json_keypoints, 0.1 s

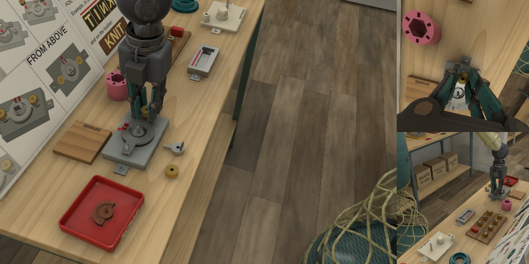R 776 -248 54, 0 0 -100, -85 53 1, 21. Camera 851 293 567, -22 -65 -73, -97 24 8
{"arm": {"points": [776.1, -248.9, 174.1, 792.9, -259.2, 54.0, 758.4, -237.5, 54.2]}}

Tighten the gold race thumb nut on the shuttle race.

{"arm": {"points": [776.1, -246.8, 174.9, 794.0, -265.3, 54.9, 756.9, -229.3, 54.9]}}
